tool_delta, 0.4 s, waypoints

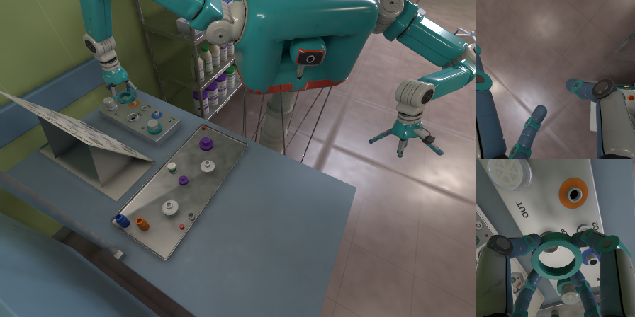R -430 595 734, 2 100 -1, 99 -2 -12, 50, tips 0 -31 123, 32 0 123, 0 33 123, -31 0 123. L 581 585 483, 33 92 -20, -59 3 -81, 36, tips 0 25 124, 96 0 108, 0 -24 123, -96 0 108. Base. Camera 1578, 3 81 59, 100 -3 0

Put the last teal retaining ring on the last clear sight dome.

R518408506500500480485t500515495i476502491m501476490r523502491 L500500500500500500501i499500500m500499500 B500500500
